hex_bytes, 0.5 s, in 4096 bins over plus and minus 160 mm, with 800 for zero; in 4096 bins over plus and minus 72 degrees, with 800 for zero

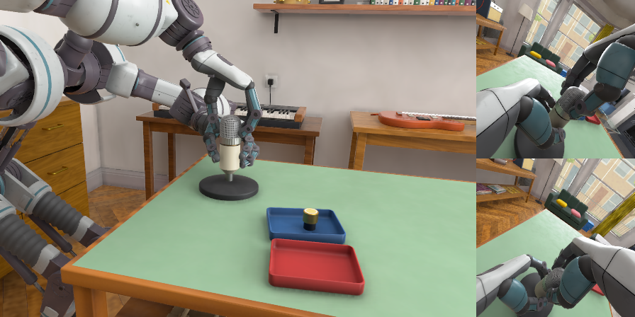R -10 172 819, 0 100 -1, 98 0 -22, 40, tips 21 27 153, 30 87 155, 5 87 154. L -12 243 820, 2 44 -90, -100 1 -2, 39, tips 23 -29 153, 31 -88 155, 7 -89 154. Camera 323, 1 29 96, 100 -3 0

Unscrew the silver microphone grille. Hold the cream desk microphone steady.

7EB7E57FF8067F937DCB080684C7F77F67D27FA800800800800800801800800800CBB800800800800800800800800800
